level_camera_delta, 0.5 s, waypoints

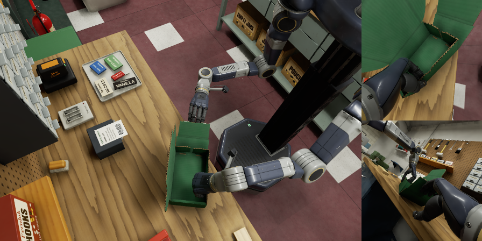R 126 969 499, -16 60 -78, -12 -80 -59, 60, tips 15 9 124, 21 84 125, 4 84 125, -13 85 122, -27 87 109. L 144 972 236, 23 97 -8, 92 -25 -31, 0, tips 15 -40 124, 19 -54 126, 4 -52 125, -13 -46 120, -27 -51 109. Base. Camera 1899, 4 88 47, 100 -5 0

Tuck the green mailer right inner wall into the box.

R491472451503500499501t500499500i500501500m500500500r500499500l500500500 L501502500500500499500t497473488i500518493m500501500r501504498l500500500 B500500500
